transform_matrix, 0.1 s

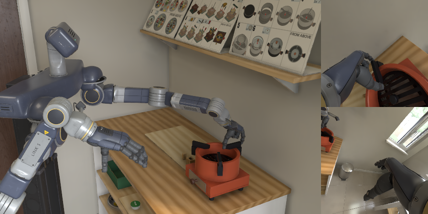R 395 -375 427, 22 10 -97, 95 18 24, 96, tips 15 -12 123, 21 106 124, 4 106 125, -13 107 122, -28 104 102. L 722 257 196, -7 12 -99, -80 -59 -2, 57, tips 14 2 124, 15 -94 125, 6 -45 63, -10 -43 56, -22 -42 51. Base. Camera 658 -1204 929, -17 92 -36, 98 18 -1
right matrix: -0.203 0.954 0.222 0.395 0.978 0.184 0.102 -0.375 0.056 0.238 -0.970 0.427; gripper: 0.096; thumb: 0.015 -0.012 0.123; index: 0.021 0.106 0.124; middle: 0.004 0.106 0.125; ring: -0.013 0.107 0.122; little: -0.028 0.104 0.102
left matrix: 0.590 -0.804 -0.071 0.722 -0.795 -0.594 0.122 0.257 -0.141 -0.015 -0.990 0.196; gripper: 0.057; thumb: 0.014 0.002 0.124; index: 0.015 -0.094 0.125; middle: 0.006 -0.045 0.063; ring: -0.010 -0.043 0.056; little: -0.022 -0.042 0.051
base: 0.000 0.000 0.000

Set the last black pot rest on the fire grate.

right matrix: -0.203 0.953 0.223 0.395 0.978 0.185 0.101 -0.376 0.055 0.239 -0.970 0.427
left matrix: 0.590 -0.804 -0.071 0.722 -0.795 -0.594 0.123 0.257 -0.141 -0.016 -0.990 0.200; gripper: 0.059; thumb: 0.014 0.003 0.124; index: 0.015 -0.097 0.125; ring: -0.011 -0.042 0.056; little: -0.021 -0.041 0.051
